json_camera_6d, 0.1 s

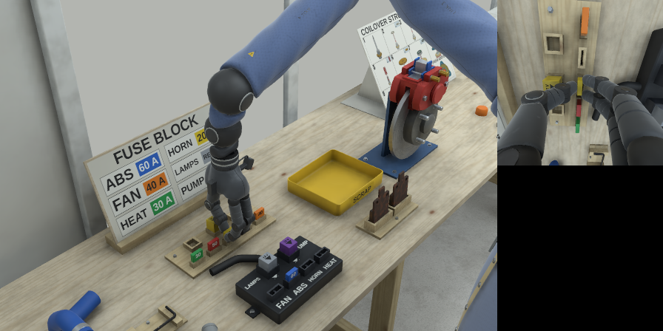R -45 144 1335, 3 83 55, 72 37 -59, 6, tips 0 -15 177, 15 13 179, -15 13 179. Camera 1688, -3 -83 -56
{"arm": {"position": [-0.045, 0.144, 1.335], "rotation": [0.697, -0.412, 0.587, 0.717, 0.371, -0.591], "gripper": 0.006, "thumb": [0.000, -0.015, 0.177], "index": [0.015, 0.013, 0.179], "middle": [-0.015, 0.013, 0.179]}}

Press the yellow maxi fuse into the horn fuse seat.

{"arm": {"position": [-0.046, 0.142, 1.334], "rotation": [0.697, -0.412, 0.587, 0.716, 0.370, -0.591], "gripper": 0.000, "thumb": [0.000, -0.004, 0.172], "index": [0.015, 0.005, 0.175], "middle": [-0.015, 0.005, 0.175]}}
